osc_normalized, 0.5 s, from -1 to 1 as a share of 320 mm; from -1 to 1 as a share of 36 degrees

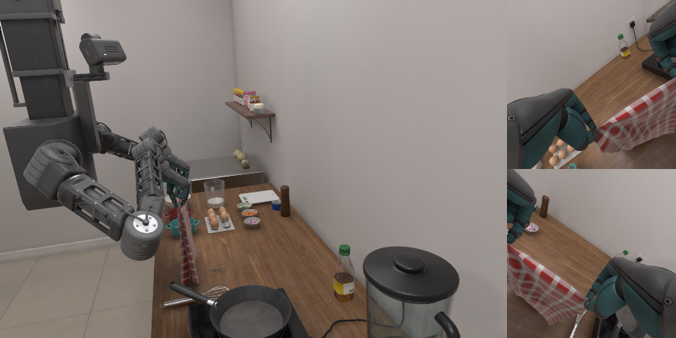R 367 -78 341, -11 -1 -99, 99 -4 -11, 0, tips 15 39 123, 17 53 124, 7 45 62, -10 44 56. L 375 106 343, -11 1 -99, -99 4 11, 0, tips 14 -39 122, 16 -55 124, 6 -45 63, -11 -44 56. Base. Camera 395 -1297 827, 19 94 -30, 97 -22 -5

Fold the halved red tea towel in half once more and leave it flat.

[-0.018, 0.000, 0.021, -0.001, 0.013, -0.007, 1.00, 0.000, 0.000, 0.000, 0.000, 0.000, 0.000, 0.000, 0.000, 0.000, 0.000, 0.000, 0.000, -0.019, 0.001, 0.022, -0.001, 0.008, 0.001, 1.00, 0.000, -0.003, 0.000, -0.001, 0.004, -0.002, 0.000, 0.000, 0.000, 0.000, 0.000, 0.000, 0.000, 0.000, 0.000]
